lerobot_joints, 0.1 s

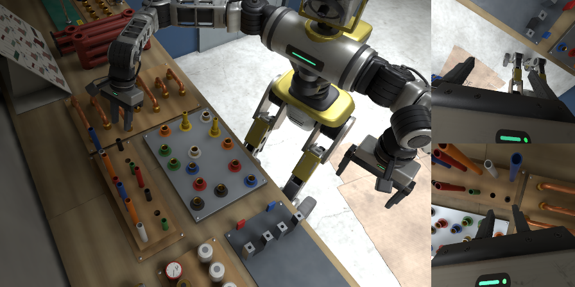R joints 84 56 -73 92 -101 87 27, 533 -302 947, 29 5 -96, 14 -99 -1, 36. L joints 111 75 -81 122 -69 112 -129, 320 310 1043, 0 0 -100, 0 -100 0, 110. Torso joints 348. Base. Camera 827 283 1682, -46 -37 -81, -66 75 4
{"right_j1.pos": 83.7, "right_j2.pos": 56.1, "right_j3.pos": -72.8, "right_j4.pos": 92.4, "right_j5.pos": -100.6, "right_j6.pos": 86.8, "right_j7.pos": 26.8, "right_grip.pos": 33, "left_j1.pos": 111.0, "left_j2.pos": 75.0, "left_j3.pos": -80.9, "left_j4.pos": 121.6, "left_j5.pos": -68.9, "left_j6.pos": 111.6, "left_j7.pos": -128.9, "left_grip.pos": 100, "t1.pos": 348.3, "forward.pos": 0.0, "left.pos": 0.0, "turn_left.pos": 0.0}

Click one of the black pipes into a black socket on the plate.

{"right_j1.pos": 81.0, "right_j2.pos": 54.1, "right_j3.pos": -74.0, "right_j4.pos": 88.1, "right_j5.pos": -104.0, "right_j6.pos": 82.7, "right_j7.pos": 28.4, "right_grip.pos": 33, "left_j1.pos": 111.0, "left_j2.pos": 75.0, "left_j3.pos": -80.9, "left_j4.pos": 121.6, "left_j5.pos": -68.9, "left_j6.pos": 111.6, "left_j7.pos": -128.9, "left_grip.pos": 100, "t1.pos": 348.3, "forward.pos": 0.0, "left.pos": 0.0, "turn_left.pos": 0.0}
